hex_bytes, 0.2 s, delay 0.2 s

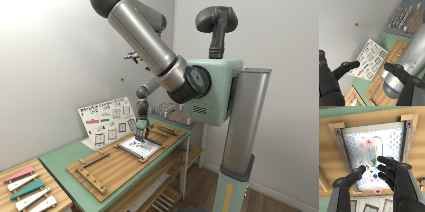R -99 529 890, 0 100 0, -62 0 -79, 27, tips 0 -24 145, 23 22 147, 0 22 147, -23 22 147. L -109 65 967, -32 65 69, 85 52 -8, 53, tips 0 36 132, 23 -103 129, 0 -34 134, -23 -102 129. Base. Camera 611, 0 32 95, 100 -2 0

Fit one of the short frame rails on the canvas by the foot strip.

8885BD8077FD80D82CC8280080080080080080080080080080080080080480180480080080093B800800800800800800800800800800800800800800800
